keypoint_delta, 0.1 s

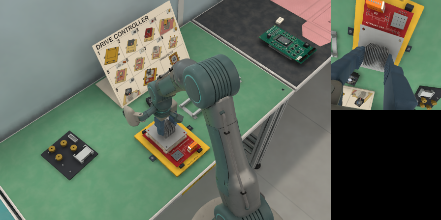R -8 1189 793, 0 100 0, -73 0 -69, 49. Base. Camera 1273, 0 80 60, 100 -1 0

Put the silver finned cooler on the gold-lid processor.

R500506501493500493507500507
